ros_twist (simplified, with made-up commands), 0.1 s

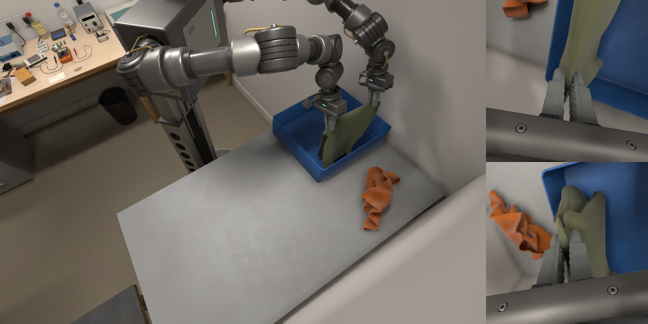R 613 -36 261, 24 -19 -95, -74 59 -31, 8. L 747 131 261, 24 -19 -95, -74 59 -31, 8. Camera 579 -685 996, -26 47 -85, 93 35 -9

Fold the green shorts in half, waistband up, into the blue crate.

right_twist: {linear: {x: -0.006, y: 0.003, z: -0.011}, angular: {x: 0.00, y: 0.00, z: 0.00}}
right_gripper: {position: 0.008}
left_twist: {linear: {x: -0.008, y: 0.008, z: -0.008}, angular: {x: 0.00, y: 0.00, z: 0.00}}
left_gripper: {position: 0.007}
